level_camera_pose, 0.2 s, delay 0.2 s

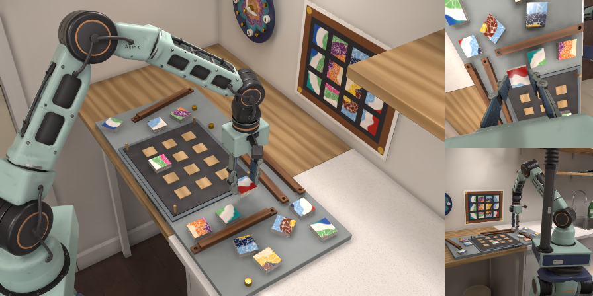R 54 905 917, 1 100 0, -85 1 -53, 47. Base. Camera 1000, 0 65 76, 100 0 0
R513726479501600500415501447047 B500500500

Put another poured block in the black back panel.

R487726483500600500415500447041
